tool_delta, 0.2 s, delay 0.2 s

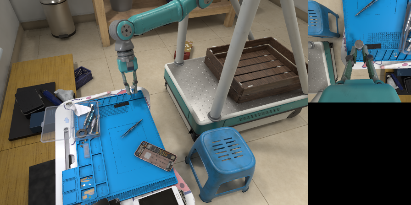R -87 604 645, 13 91 -38, -95 0 -30, 15. Camera 673, 0 72 69, 100 -1 0

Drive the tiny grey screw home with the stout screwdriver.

R498500498500486500497
